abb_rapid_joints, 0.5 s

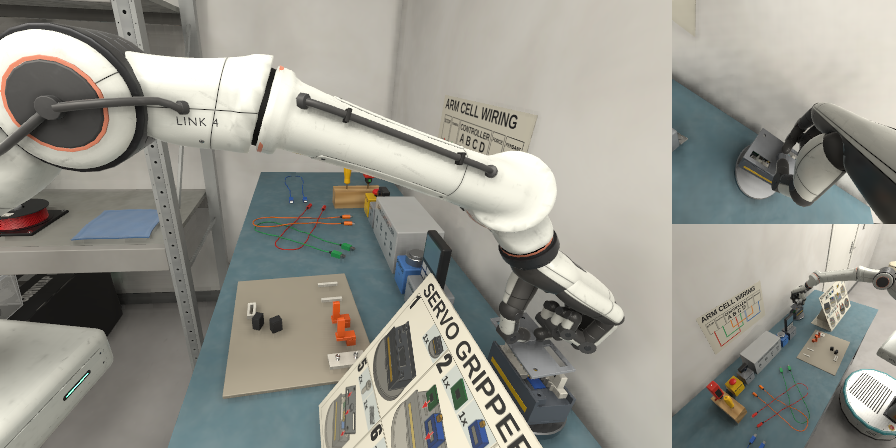R joints -15 52 56 -15 41 -4, 867 226 133, -1 -1 -100, 98 19 -2, 3, tips 24 49 155, 26 81 156, 9 64 89, -14 61 80, -31 59 72. Torso joints 573. Base. Camera 581 -190 518, -7 90 -44, 100 9 4
MoveAbsJ [-14.9,52.1,56.3,-15.0,41.3,-3.9], vmax, fine, tool0;
g_MoveTo 2.6;
Set_thumb [24.0,48.6,154.8];
Set_index [25.8,80.6,156.4];
Set_middle [9.4,64.3,88.7];
Set_ring [-14.4,61.1,79.6];
Set_little [-31.0,59.0,72.2];
Set_torso [573.5];
Set_base [0.0,0.0,0.0];

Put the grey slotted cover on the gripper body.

MoveAbsJ [-14.2,55.3,53.7,-14.5,39.5,-3.9], vmax, fine, tool0;
g_MoveTo 0.0;
Set_thumb [25.0,52.6,153.3];
Set_index [26.8,77.1,154.9];
Set_middle [9.4,63.8,89.1];
Set_ring [-14.9,60.9,79.9];
Set_little [-30.3,58.8,72.8];
Set_base [-0.1,0.1,0.0];
